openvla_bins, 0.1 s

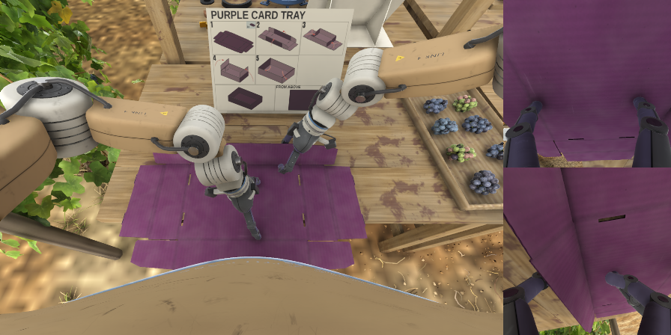R 83 -23 630, -41 50 77, -17 78 -60, 52, tips 0 -37 132, 0 32 131. L 15 107 588, 31 47 83, 1 -87 49, 126, tips 0 77 145, 0 -76 146. Base. Head 0 60. Camera 578, 0 -50 -87

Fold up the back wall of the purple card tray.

129 137 124 133 127 119 73 128 128 128 128 128 128 128 128 128 128 128 128 244 128 128 128 128 128 128 128 128 128 128 128
